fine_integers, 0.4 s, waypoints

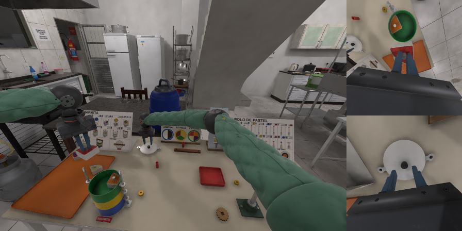R 973 -5 61, 0 0 -100, -31 -95 0, 42. L 639 239 349, 0 0 -100, -50 86 0, 12. Base. Camera 155 -17 706, 87 -20 -46, -22 -98 0
97278,-519,6141,30995,-4926,-48,4160,63874,23948,34897,8191,-30328,-68,1202,0,0,0

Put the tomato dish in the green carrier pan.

97289,-506,6136,30994,-4925,-44,4160,63992,21495,27957,13566,-28302,-82,0,-2,-2,-1
